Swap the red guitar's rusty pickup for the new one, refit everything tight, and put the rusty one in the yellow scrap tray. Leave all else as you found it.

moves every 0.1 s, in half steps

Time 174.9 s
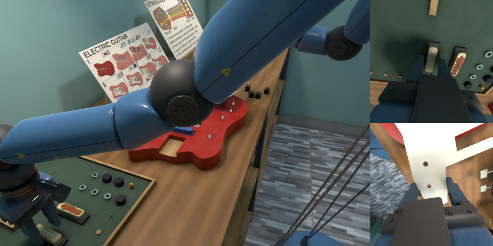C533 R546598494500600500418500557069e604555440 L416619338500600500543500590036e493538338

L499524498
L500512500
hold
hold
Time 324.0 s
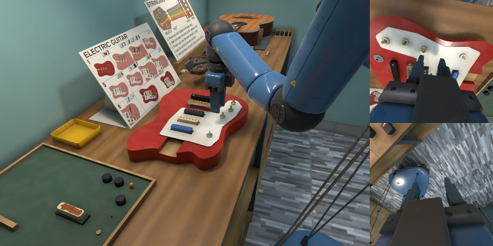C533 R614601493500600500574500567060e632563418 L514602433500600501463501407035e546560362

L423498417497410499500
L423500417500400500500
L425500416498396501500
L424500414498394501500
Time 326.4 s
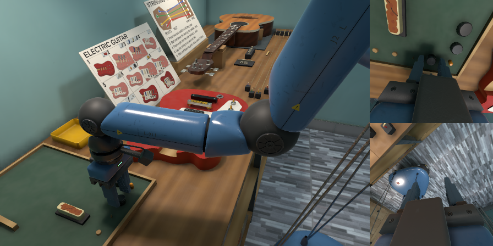C533 R614601493500600500574500567060e632563418 L450621362500600500540500592035e528559345

L500524500
L500512500
hold
hold
L502500499500500500464
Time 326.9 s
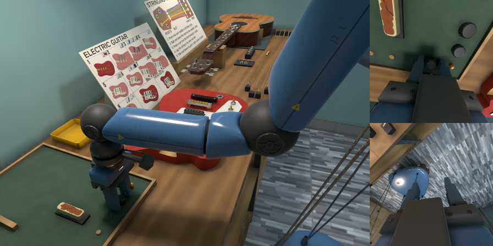C533 R614601493500600500574500567060e632563418 L450623362500600500540500592035e528559345

hold
hold
hold
hold
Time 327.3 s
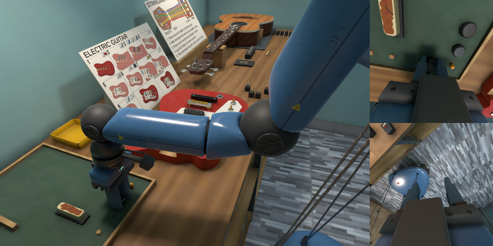C533 R614601493500600500574500567060e632563418 L450623362500600500540500592024e528559345

hold
hold
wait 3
L500488500
L500472500
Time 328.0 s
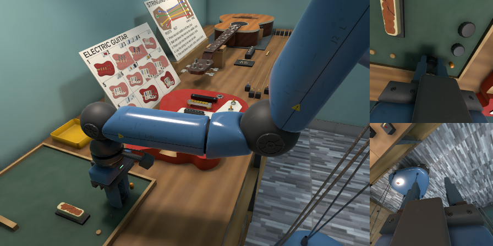C533 R614601493500600500574500567060e632563418 L450622362500600500540500592024e528559345

L504448505
L510426513
L529414534
L550412558
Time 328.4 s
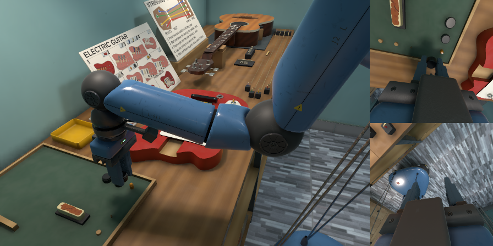C533 R614601493500600500574500567060e632563418 L454605367499600500540501592024e530559345

L567434579
L577460592
L581482598
L584494600
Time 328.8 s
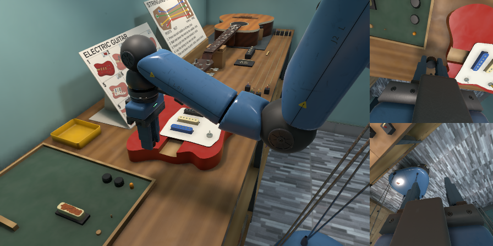C533 R614601493500600500574500567060e632563418 L469597385499600499540501592024e537561349

L585500601
L585500601
L587500601
L587500601
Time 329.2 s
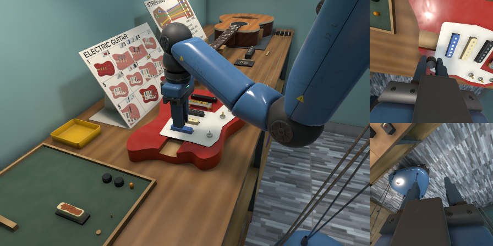C533 R614601493500600500574500567060e632563418 L487597407499600499540501592024e542561353

L585500601
L585500601
L583500602
L585502601
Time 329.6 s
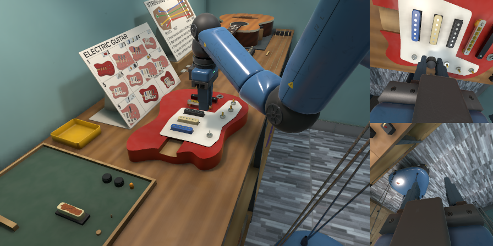C533 R614601493500600500574500567060e632563418 L506597429499600499540501592024e543560362

L586500603
L585500601
L583500598
L577504592
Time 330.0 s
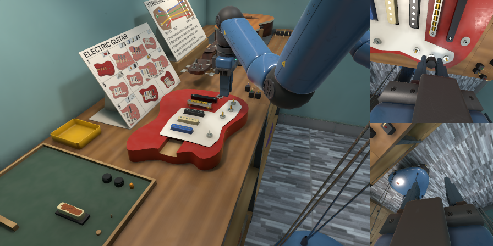C533 R614601493500600500574500567060e632563418 L526597453499600499540501592024e546555376

L556510568
L535516542
L517512519
hold
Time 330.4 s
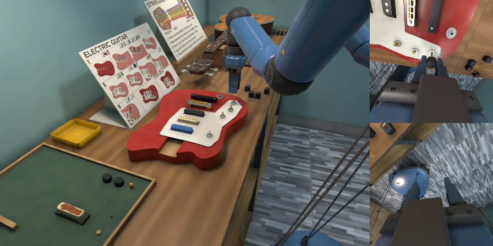C533 R614601493500600500574500567060e632563418 L533600461500600500540501592024e548551383

hold
hold
L503516501
L503532501
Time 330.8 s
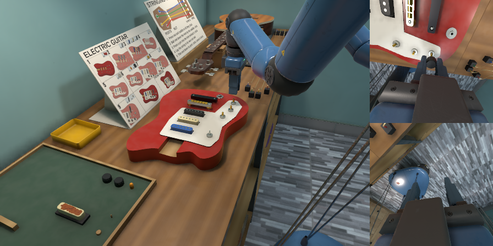C533 R614601493500600500574500567060e632563418 L533601461500600500540500592024e548551383

L502534499
L500528500
L500522500
L500518500
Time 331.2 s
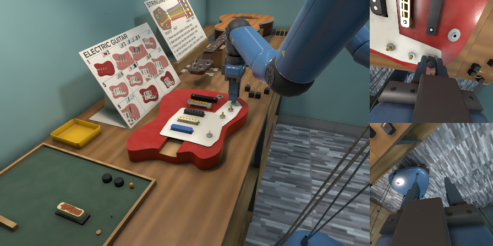C533 R614601493500600500574500567060e632563418 L533608461500600500540500592024e548551383

L500518500
L500516500
L500510500
hold
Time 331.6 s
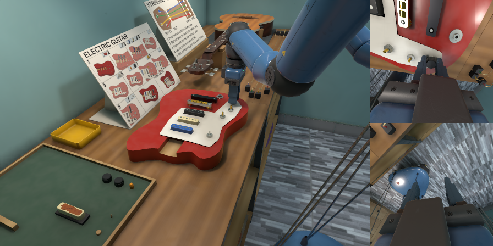C533 R614600493500600500574500567060e632563418 L533611461500600500540500592024e548551383

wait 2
L500500500
L500498500
L500496500
hold
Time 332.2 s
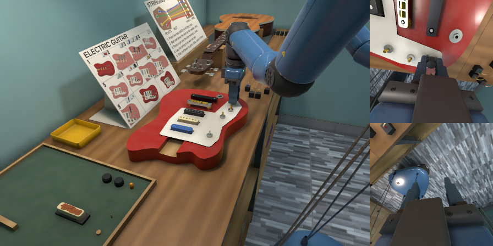C533 R614601493500600500574500567060e632563418 L533611461500600500540500592024e548552383

hold
L500496500500500500514
L500496500500500500512
hold
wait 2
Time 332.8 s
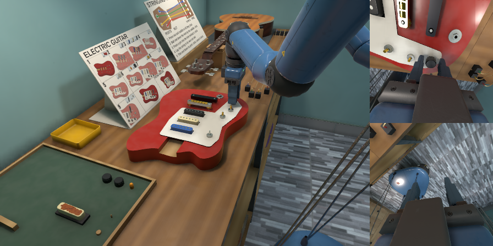C533 R614601493500600500574500567060e632563418 L533610461500600500540500592036e548552383

hold
hold
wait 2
L500488500
L500476500
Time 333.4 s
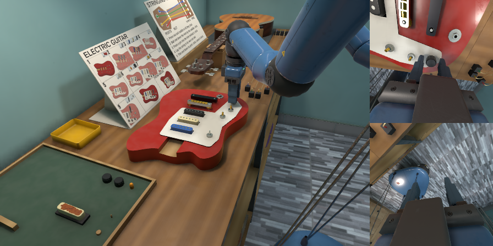C533 R614601493500600500574500567060e632563418 L533608461500600500540500592036e548552383

L500466500
L496464495
L472476475
L444494452
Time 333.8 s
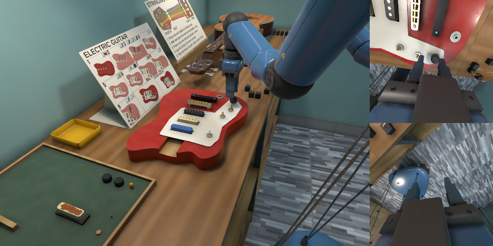C533 R614601493500600500574500567060e632563418 L529602458500600500540500592036e547552381

L422500437
L411500426
L408500423
L409500425
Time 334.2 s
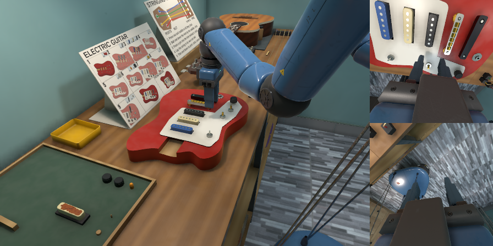C533 R614601493500600500574500567060e632563418 L512603444500600500540500592036e542556371

L409500425
L409500425
L409500425
L408500423
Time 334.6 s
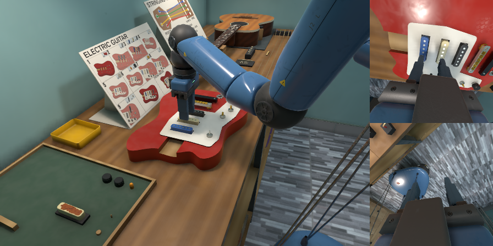C533 R614601493499600500574500567060e632563418 L492602427500600500540500592036e538558363

L408498423
L409498425
L409500425
L409500425
